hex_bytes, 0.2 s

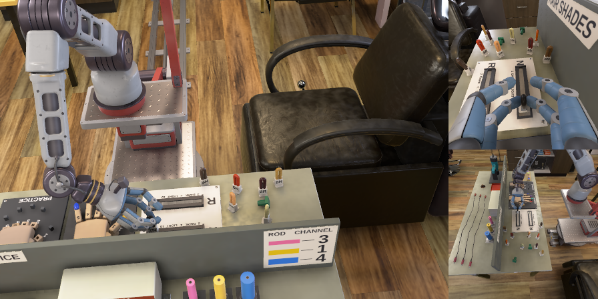R -237 991 792, 80 61 0, -1 1 -100, 23, tips 18 -20 146, 18 19 146, -18 10 144, -18 -9 144. Camera 1077, -4 69 72, 100 5 0

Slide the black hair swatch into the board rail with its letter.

7F27F47E58147EA7D5D1C800800800800800800800800800800800800
